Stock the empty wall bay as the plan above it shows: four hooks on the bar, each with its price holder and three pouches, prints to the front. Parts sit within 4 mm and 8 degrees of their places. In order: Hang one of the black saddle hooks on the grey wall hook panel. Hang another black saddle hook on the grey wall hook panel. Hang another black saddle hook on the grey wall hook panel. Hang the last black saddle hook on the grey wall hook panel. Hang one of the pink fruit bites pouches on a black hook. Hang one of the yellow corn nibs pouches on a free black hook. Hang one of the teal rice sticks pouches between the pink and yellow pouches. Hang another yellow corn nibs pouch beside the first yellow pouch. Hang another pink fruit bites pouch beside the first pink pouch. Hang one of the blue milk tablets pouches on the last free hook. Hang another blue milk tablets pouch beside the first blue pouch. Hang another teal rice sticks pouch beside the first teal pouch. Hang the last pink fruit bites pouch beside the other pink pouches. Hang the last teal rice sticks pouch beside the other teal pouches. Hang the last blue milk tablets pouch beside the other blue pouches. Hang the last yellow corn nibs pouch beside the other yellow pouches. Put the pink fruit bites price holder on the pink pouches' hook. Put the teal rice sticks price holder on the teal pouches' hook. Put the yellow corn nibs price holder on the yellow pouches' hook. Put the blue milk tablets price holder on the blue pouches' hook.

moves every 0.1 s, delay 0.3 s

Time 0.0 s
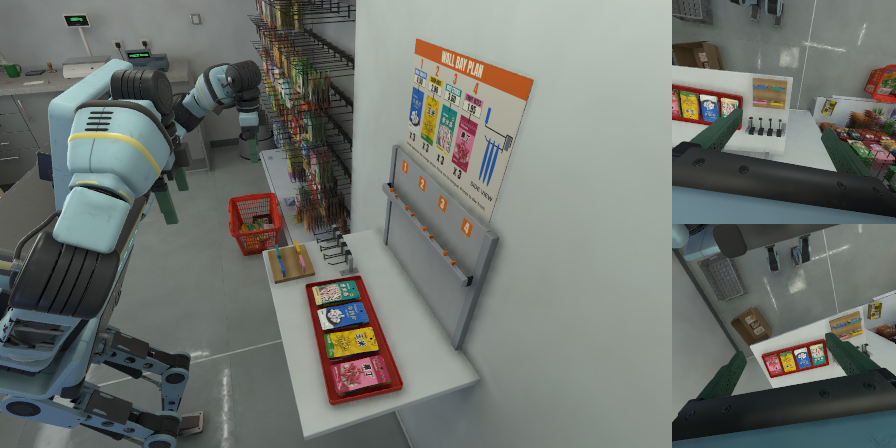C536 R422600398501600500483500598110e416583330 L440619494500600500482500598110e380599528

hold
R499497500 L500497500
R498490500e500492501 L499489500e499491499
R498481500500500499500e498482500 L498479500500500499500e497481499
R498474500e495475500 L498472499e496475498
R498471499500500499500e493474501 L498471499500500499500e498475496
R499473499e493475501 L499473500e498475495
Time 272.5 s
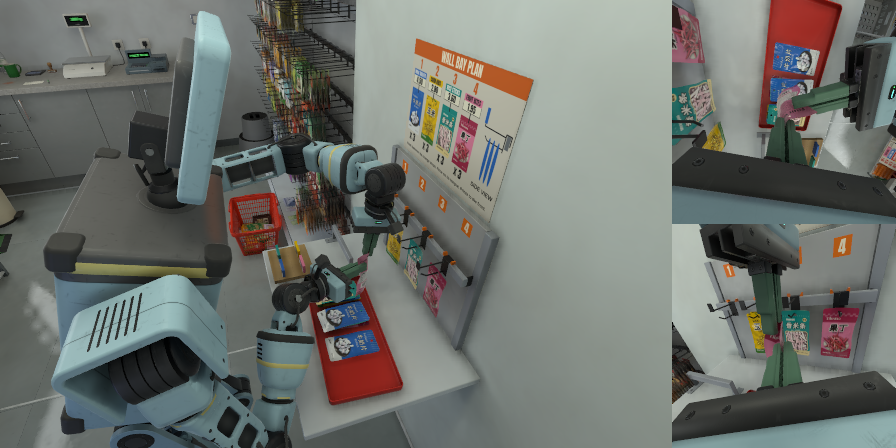C536 R518660420579508561562492422002e464698323 L520657425485599497403485483002e473611479

R501500499502485502500
R501500499502486502534
R500500499501491501500
hold
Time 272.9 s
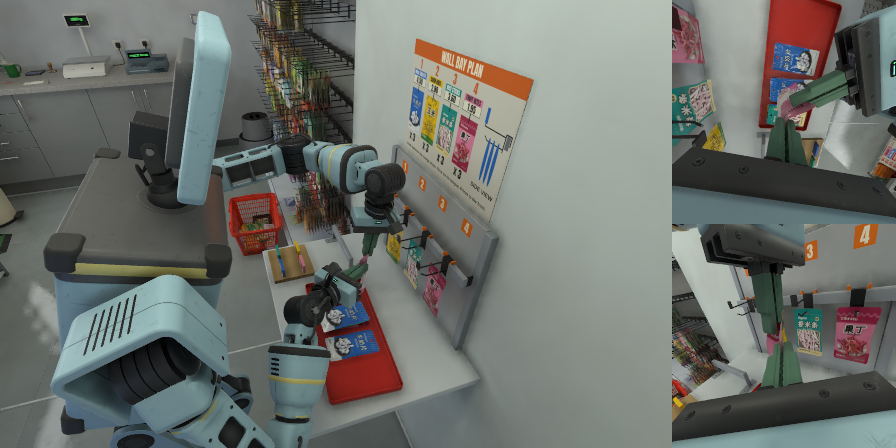C536 R519660419563508577578496437002e473693311 L520657425485599497403485483002e473611479

hold
hold
hold
hold
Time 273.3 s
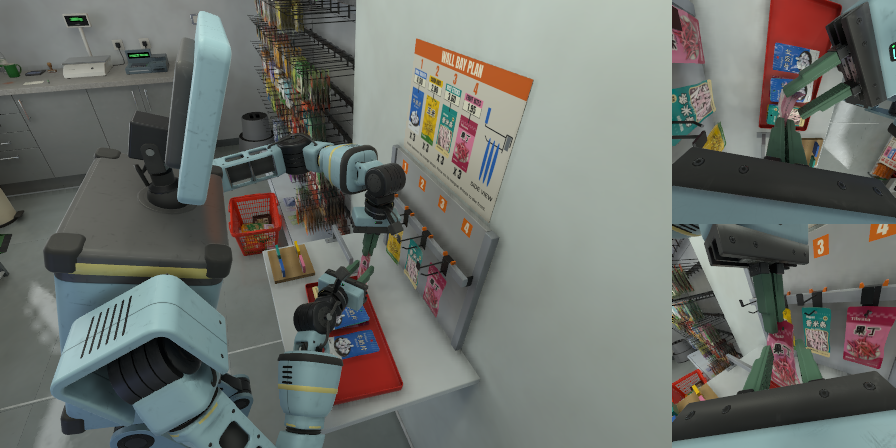C536 R519660419554508584584498446031e479688303 L520657425485599497403485483002e473611479

R498499496
R495499491
R490499484501499500500
R488499480503498499500 L501500499
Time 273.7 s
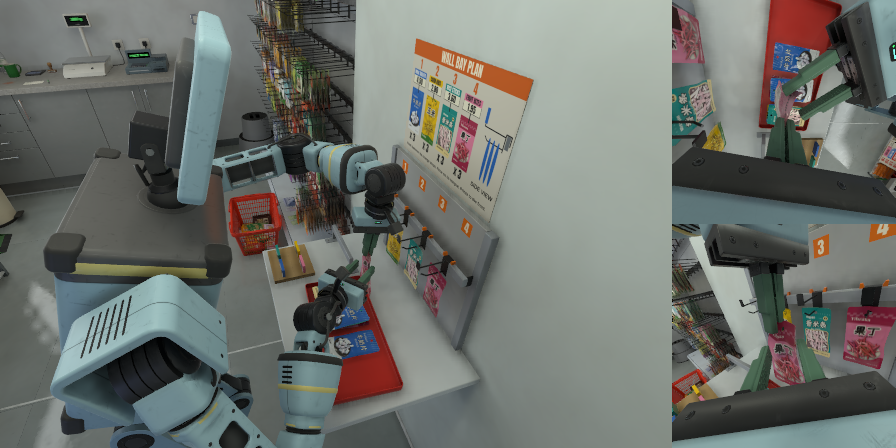C536 R519660419554508584584498446036e479688303 L520657425485599497403485483002e473611479

R493504477508496496500 L504501496499497499500
R499508478512494494494 L508502493499492498500
R505511485511493495500 L514505488497486497500
R508510494508495496500 L519509483495481496500
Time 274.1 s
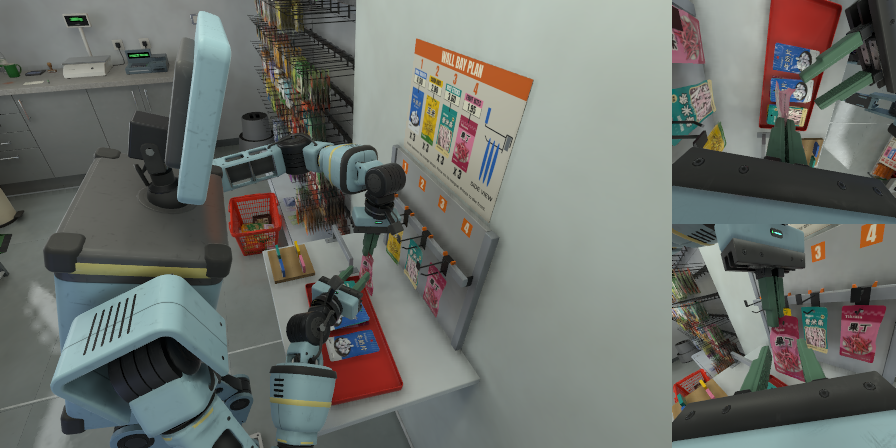C536 R515659412553504585585499447036e476687296 L520657425485599497403485483002e473611479

R507506499505498498500 L525513481494476495500
L527514482493473495500e504507491
R500500500 L521511487494479496500e501499496
L513507492495487497500e499484499
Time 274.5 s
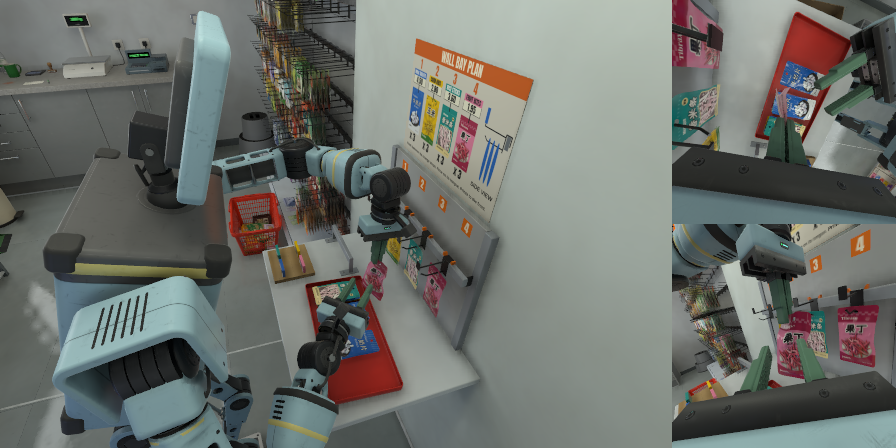C536 R517664406545489588589500454036e467687287 L527660419491599489409488461002e474613476

L510504497496491498500e497464496
L511502500497491498500e497460491
L512503500497490499500e498473490
L511504500497491499500e499483491
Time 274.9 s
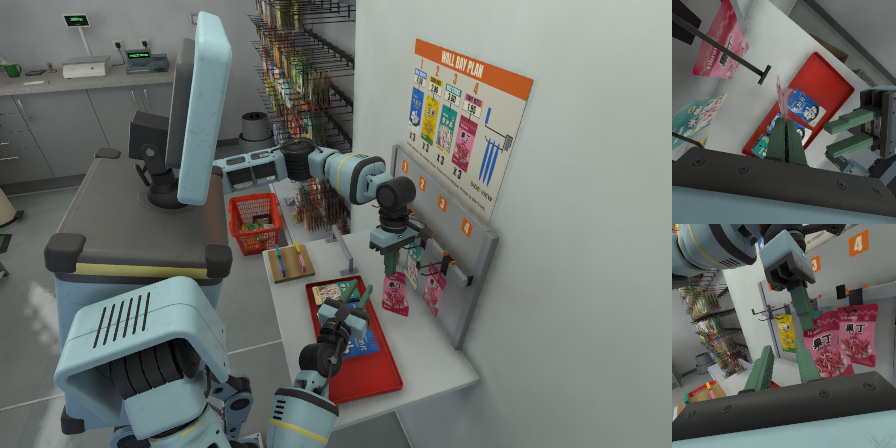C536 R517664406545488588589500454030e466688287 L535665414500598480422488439002e475612474

L510502501498493499500e499489493
L506499501499496499500e499493496
L502501500
hold
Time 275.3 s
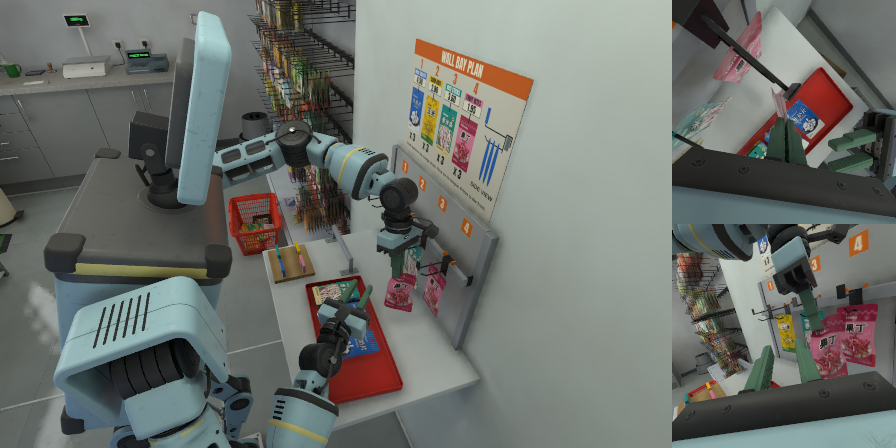C536 R517664406546488588589500454030e466688287 L539667414504597477429486431002e474600470

hold
hold
hold
hold
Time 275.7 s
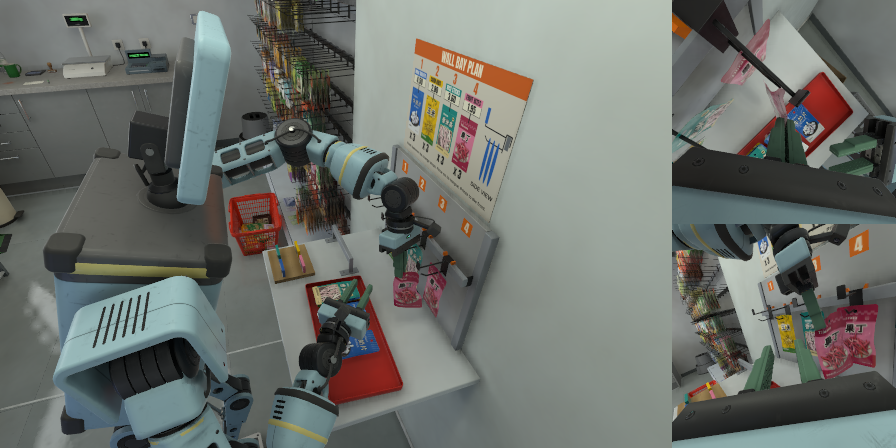C536 R517664406545488588589500454030e466688287 L541667414505597476432486428002e474598468

hold
hold
hold
hold
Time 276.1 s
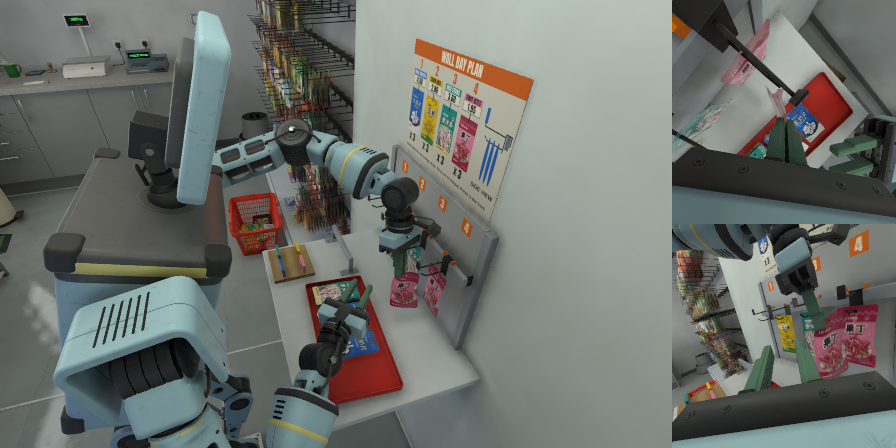C536 R517664406545488588589500454030e466688287 L541667414505597476432486428002e474598468

hold
hold
L500499500500501500500
L501499500499505499500
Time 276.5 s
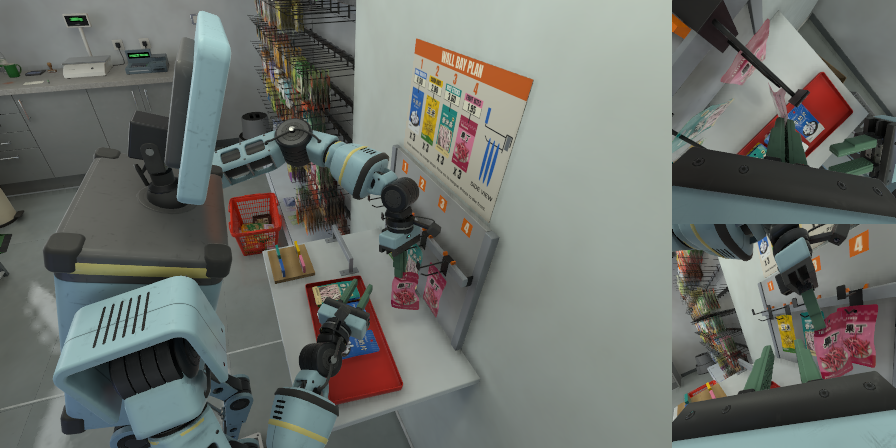C536 R517664406545488588589500454030e466688287 L541667414505597476432486428002e474598468

L503500499499510498500
L505500499499517497500
L507499499499523496500
L507498499498525496500
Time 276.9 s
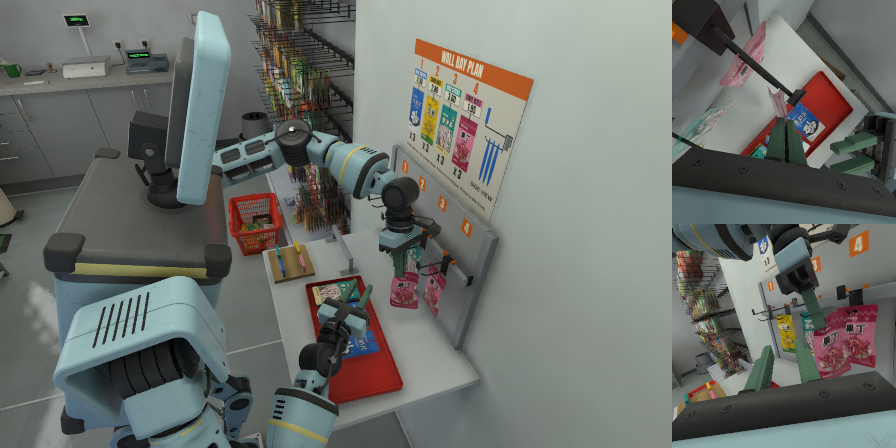C536 R517664406545488588589500454030e466688287 L541666414505597475428486432002e474598469

L508498498498525496500
L509496497498524497500
L510495497499522498500
L511495497499518499500
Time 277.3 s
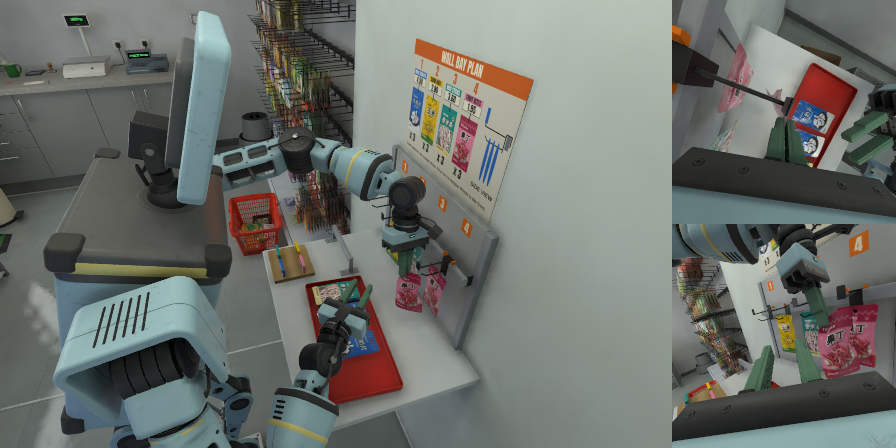C536 R517664406546488588589500454030e466688287 L544666414501596472409489460002e476603467

L511496497499513499500
L508497498500507500500
L505498499500503500500
hold
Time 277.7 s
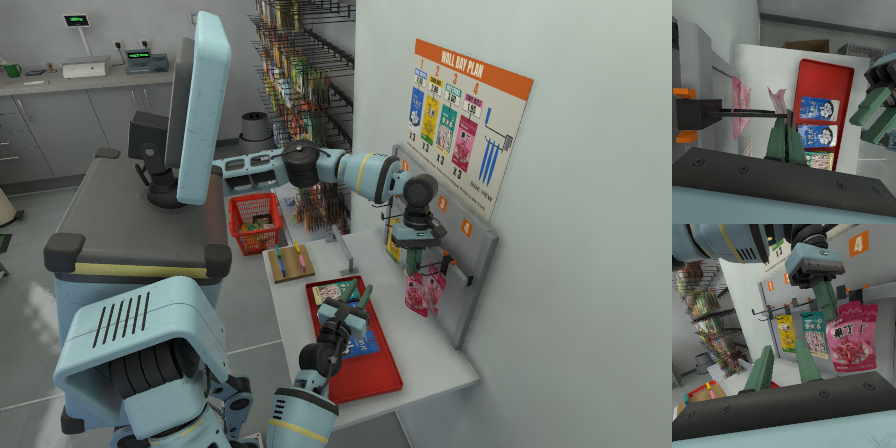C536 R517664406546488588589500454030e466688287 L549664413495595470401491489002e479608458

hold
hold
L500500501
hold
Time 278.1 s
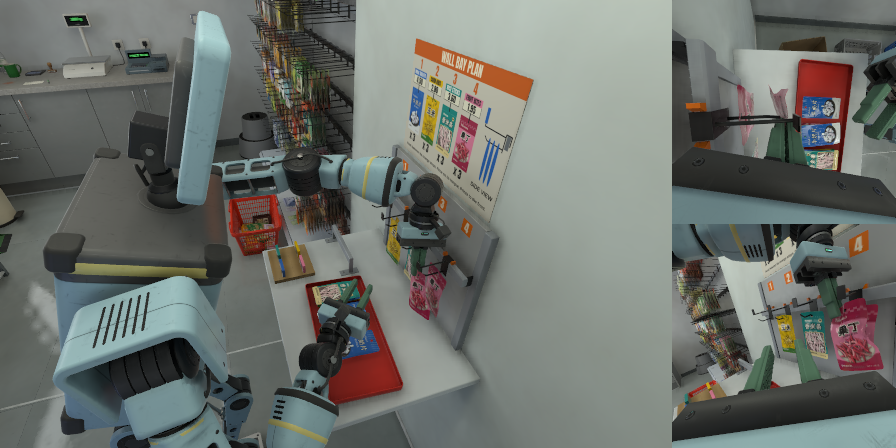C536 R517664406545488588589500454030e466688287 L550663412494595470401491493002e480610451

hold
hold
hold
L501500500
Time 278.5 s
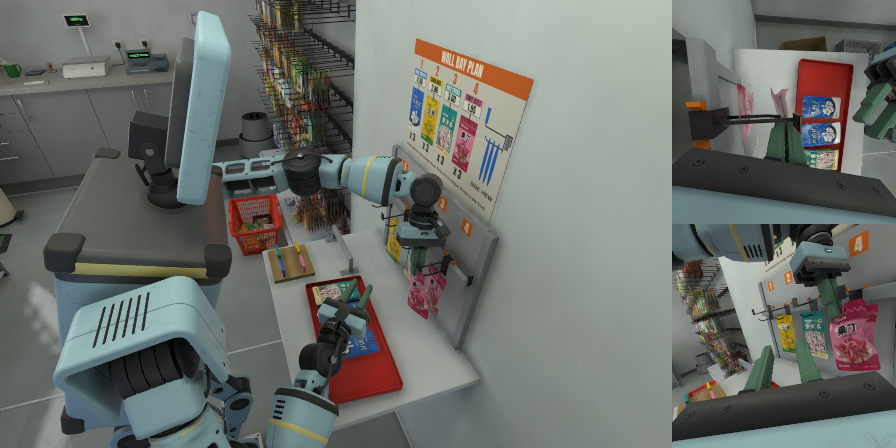C536 R517664406545488588589500454030e466688287 L550663412494595470401491493002e480610452

L503500501
L503500501
L503500501
hold
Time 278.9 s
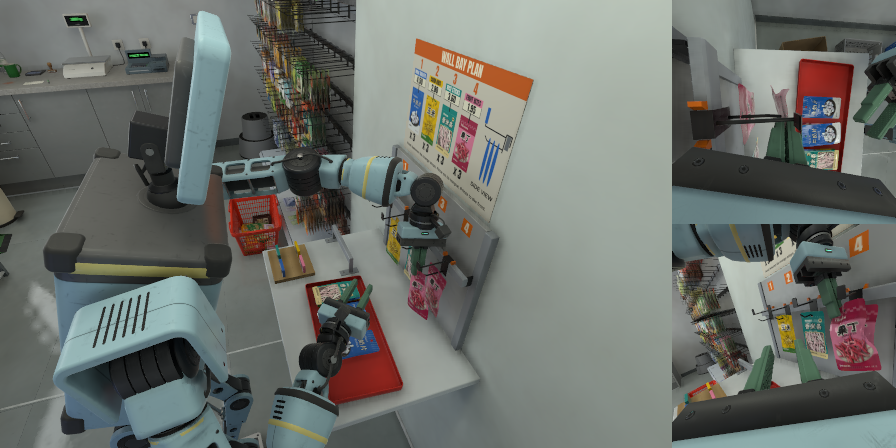C536 R517664406545488588589500454030e466688287 L551663412494595470401491493002e480610451

hold
hold
hold
hold
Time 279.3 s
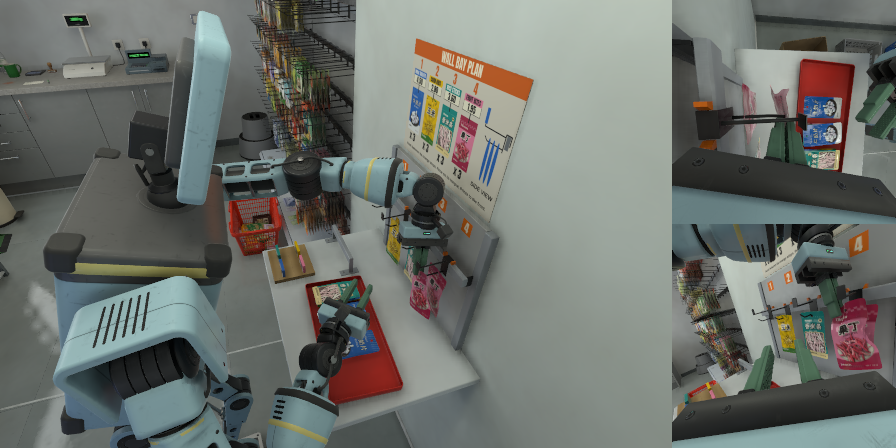C536 R517664406545488588589500454030e466688287 L552663413494595470401491493002e480611448

hold
hold
hold
hold
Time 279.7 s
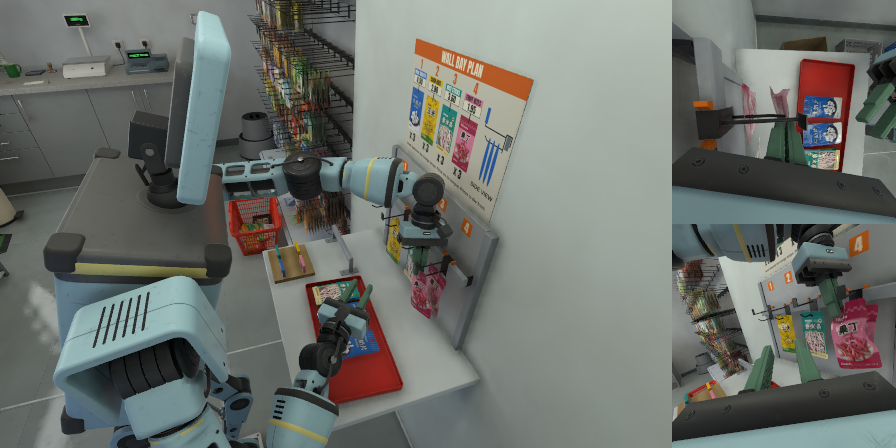C536 R517664406545488588589500454030e466688287 L552663413494595470401491493002e480611448

hold
hold
hold
hold
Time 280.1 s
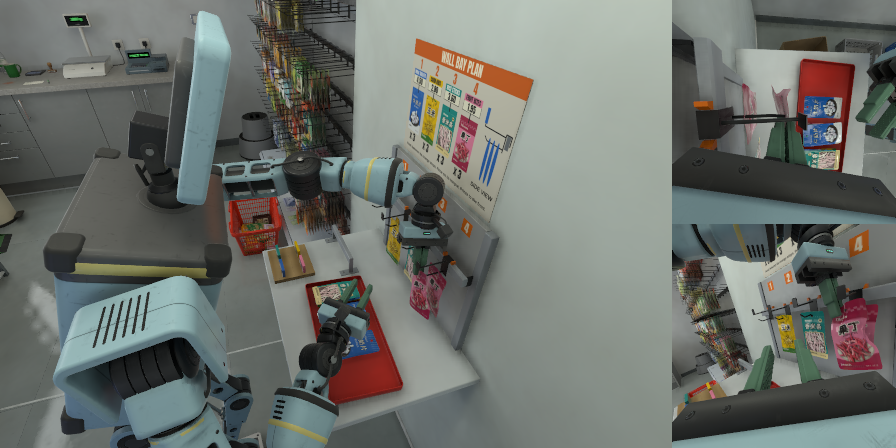C536 R517664406545488588589500454030e466688287 L552663413494595470401491493002e480611448

hold
hold
hold
hold
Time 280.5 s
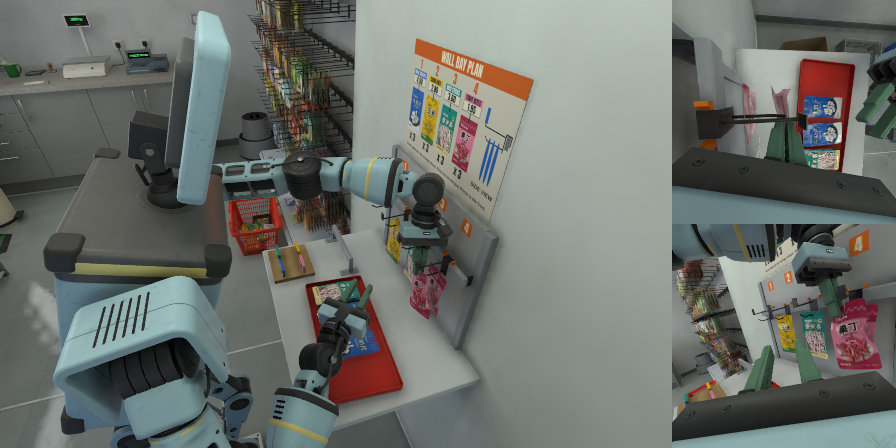C536 R517664406545488588589500454030e466688287 L552663413494595470401491493002e480611448

hold
hold
L501500500
L502500501
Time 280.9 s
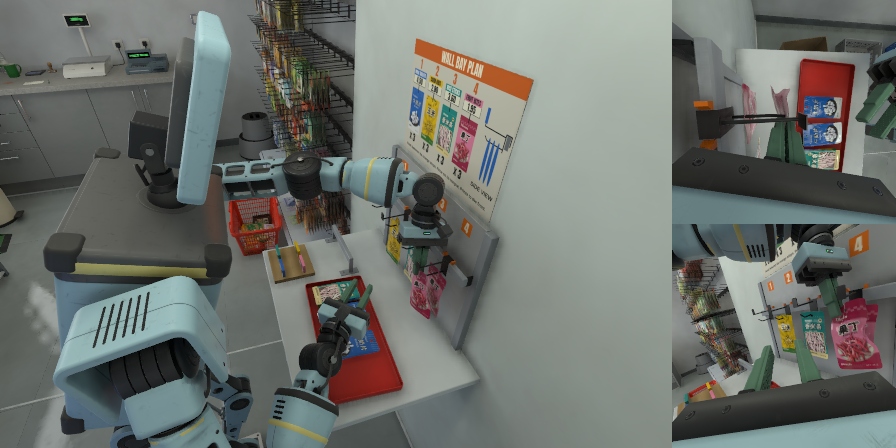C536 R517664406545488588589500454030e466688287 L552663413494595470401491493002e480611448

L502500501
L502500501
L502501501
L502501501
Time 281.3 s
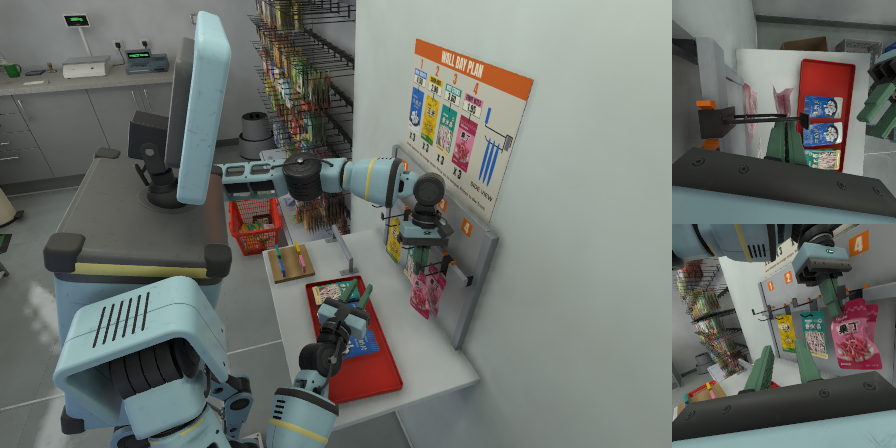C536 R517664406545488588589500454030e466688287 L552663413494595469401491493002e480612447

L502502501
L502501500
L502501500
hold
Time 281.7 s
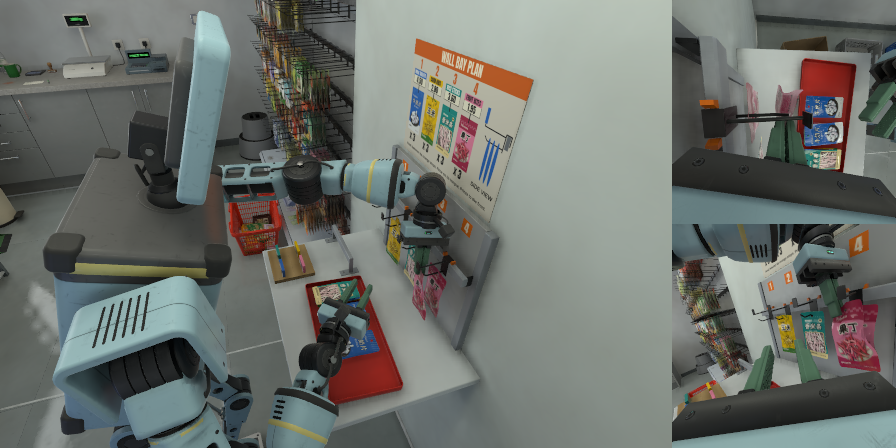C536 R517664406545488588589500454030e466688287 L553664414494595469401491493002e481613445

hold
hold
hold
hold
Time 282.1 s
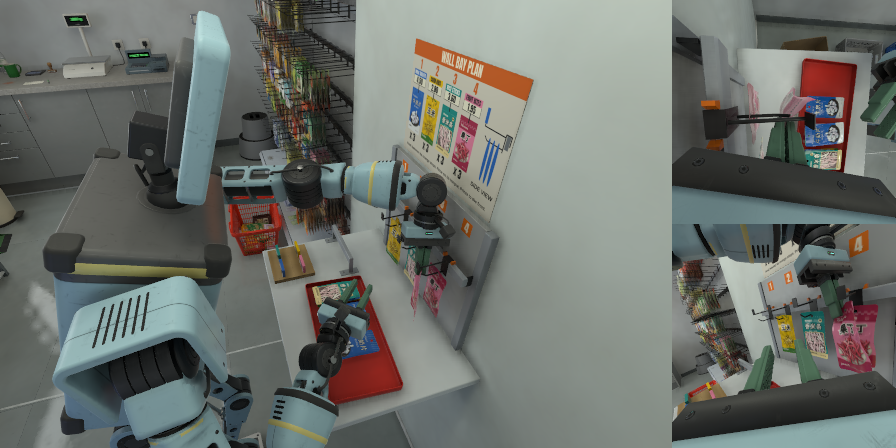C536 R517664406545488588589500454030e466688287 L553664413494595469401491493002e481614442

hold
hold
hold
L500500500
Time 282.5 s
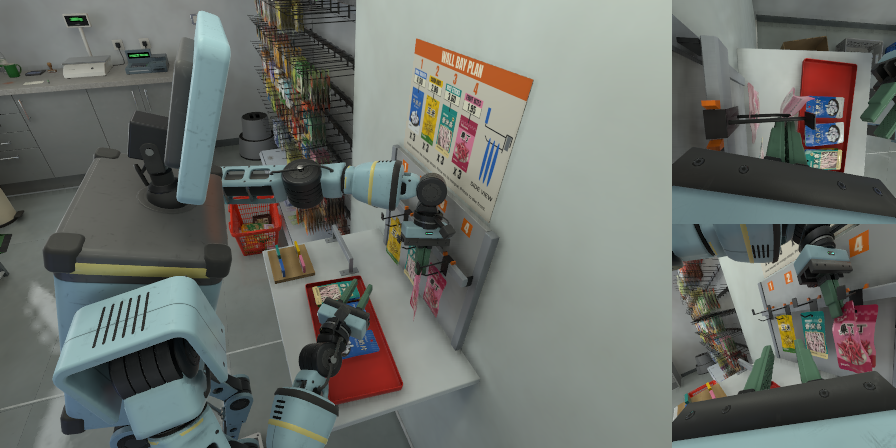C536 R517664406545488588589500454030e466688287 L553664414494595470401491493002e481614442

hold
hold
hold
hold
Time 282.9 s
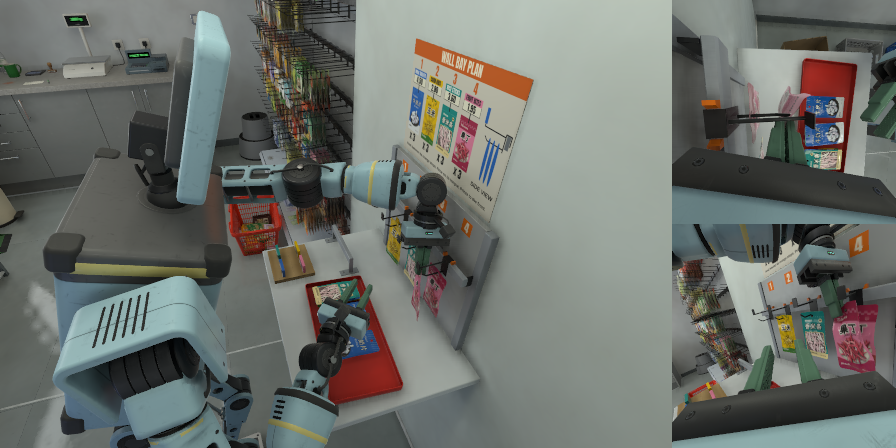C536 R517664406545488588589500454030e466688287 L553664414494595470401491493002e481613442

hold
hold
hold
hold
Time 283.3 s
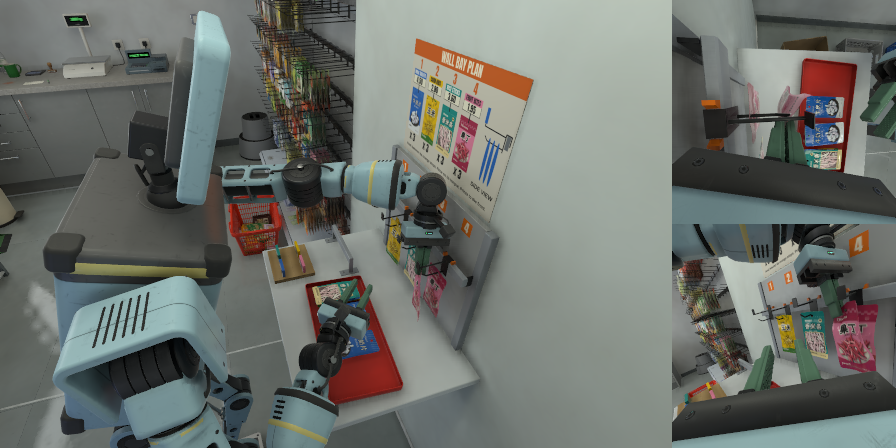C536 R517664406545488588589500454030e466688287 L553664414494595470401491493002e481613443

hold
hold
hold
hold
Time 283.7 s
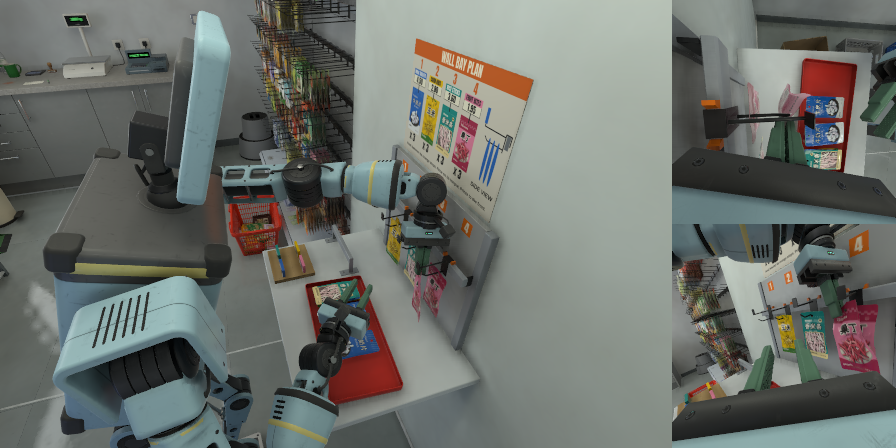C536 R517664406545488588589500454030e466688287 L553664414494595470401491493002e481613443

hold
hold
hold
hold
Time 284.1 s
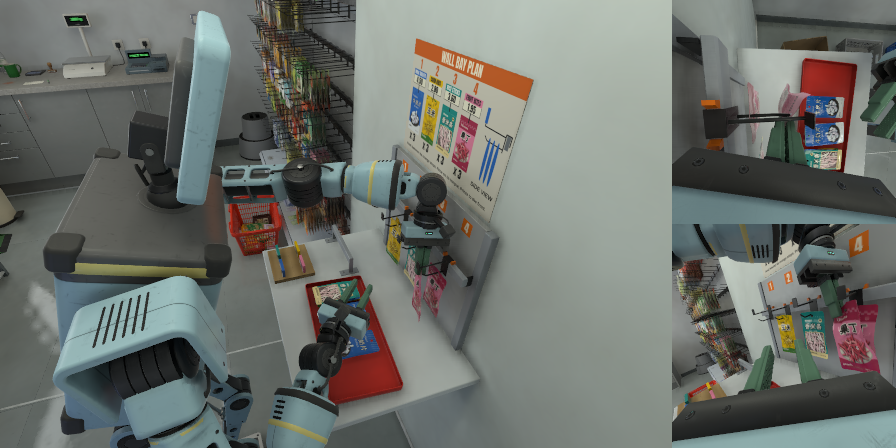C536 R517664406545488588589500454030e466688287 L553664414494595470401491493002e481613443

R498497497498499500514 L499500500
R496494494496499501500 L498500500
R494489491494499503500 L496499500
R492486489492499505500e518478482 L492500499500500499500
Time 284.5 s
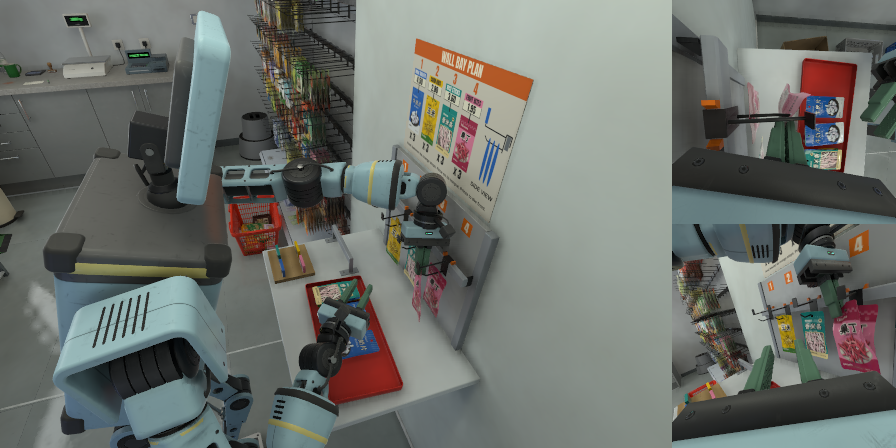C536 R517664406545488588589500454030e466688287 L553664413494595470401491493002e481613443

R492485487491500505500e519476482 L488501500501500498500e496485534
R492488489492500504500 L483502501501500498500
R495491494495499502500 L479502502502503497500
R498495498497499501500 L477501503503507496500
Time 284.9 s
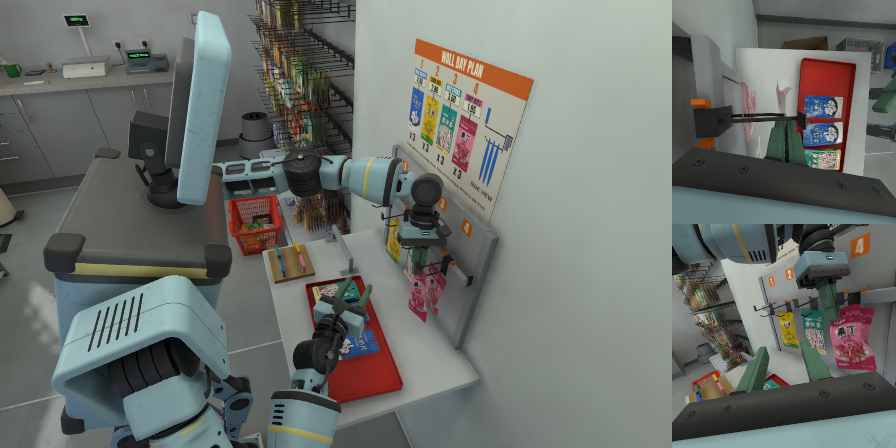C536 R514659402544499590590500456044e472681281 L551664413495595470401493493002e480611451

R500498501 L475499506505513496500
R501500502 L472497508506519496500
R502500503 L471493509507523497500
R502500503 L471491510508525498500e490482513
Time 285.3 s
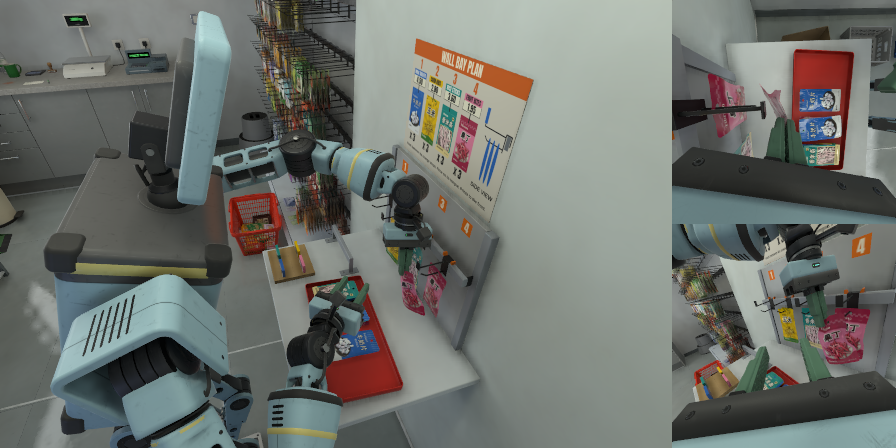C536 R513656400544507590590500456044e478673276 L542665414498597474400498500002e477604465

R501500503 L474490510507523498500
R501501502 L478490509505519499500
R502501502 L484493507503513500500
R502500503 L490495504502508500500
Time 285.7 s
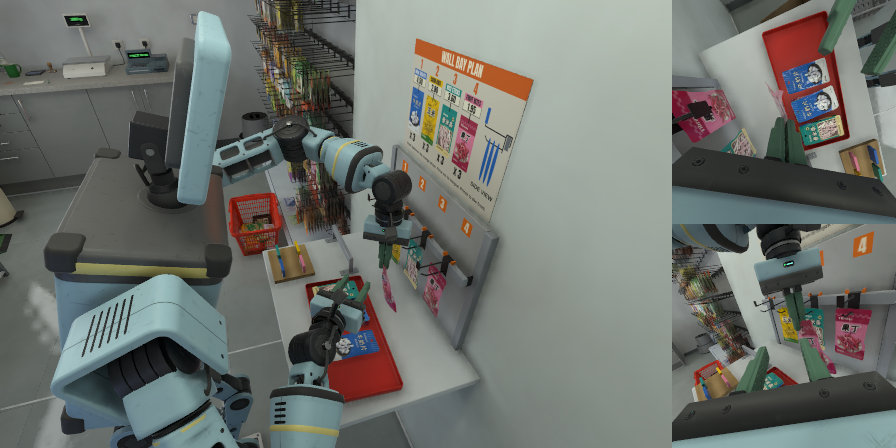C536 R513656401544507590590500456044e479673277 L531662418497599484404501529002e472598474

L496498502502504500500
R501500501 L499499501
hold
hold
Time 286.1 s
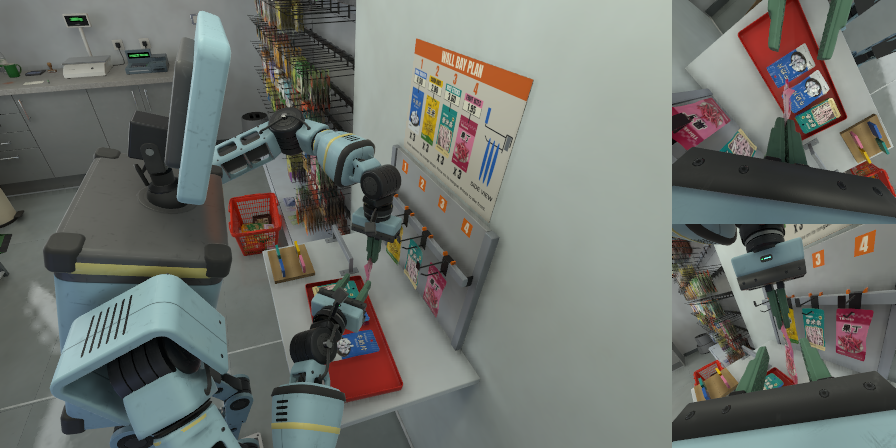C536 R514656402544507590590500456044e480674279 L523659421495599491413500550002e470594478

hold
hold
hold
hold
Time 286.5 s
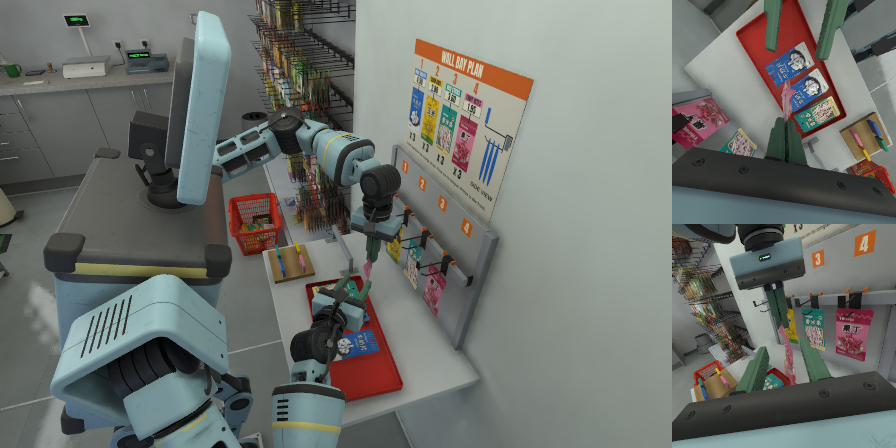C536 R514656402544507590590500456044e480674279 L523658421495600491413500550002e470594477

hold
hold
hold
hold
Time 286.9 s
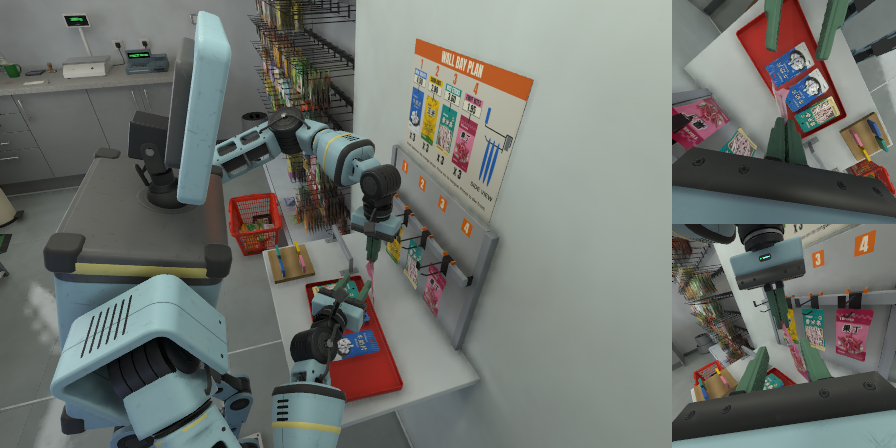C536 R514656402544507590590500456044e480674279 L523658421495600491413500550002e470594477

hold
hold
hold
hold
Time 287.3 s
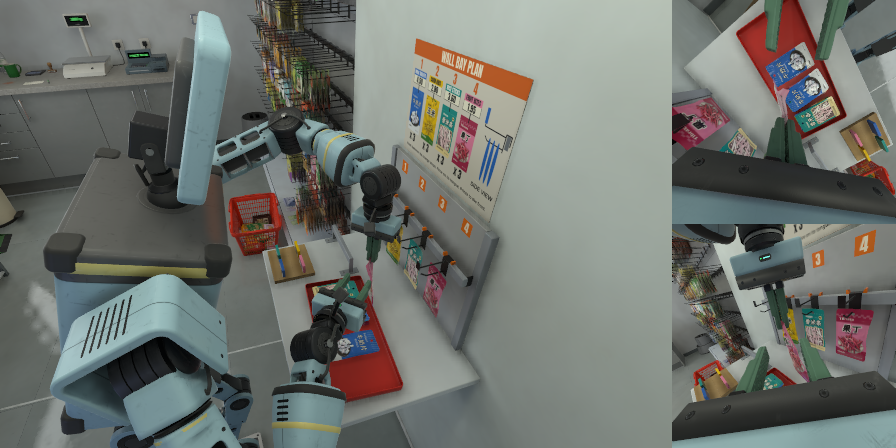C536 R514656402544507590590500456044e480674279 L523658421495600491413500550002e470594477

hold
R502502504500500500486
R504503509
R507504514
